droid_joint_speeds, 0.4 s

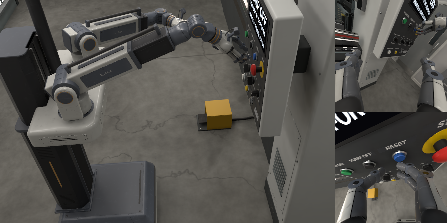R joints -4 109 119 5 -58 105, 747 -104 1219, 77 13 -62, -7 -95 -29, 24, tips 0 -21 145, 12 20 147, -12 20 147. L joints 35 82 27 88 -78 14, 590 258 1110, 73 -68 -7, -62 -69 37, 126, tips 0 75 145, 12 -74 147, -12 -74 147. Torso joints 683. Camera 479 -1275 2023, -4 73 -68, 100 -3 -8

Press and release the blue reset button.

[0.01, -0.01, 0.012, 0.01, 0.01, -0.01, 0.81, 0.000, 0.000, 0.000, 0.000, 0.000, 0.000, 0.000, 0.000, 0.000, 0.00, 0.00, 0.000, 0.00, 0.00, 0.00, 0.00, 0.000, 0.000, 0.000, 0.000, 0.000, 0.000, 0.000, 0.000, 0.000, 0.000]
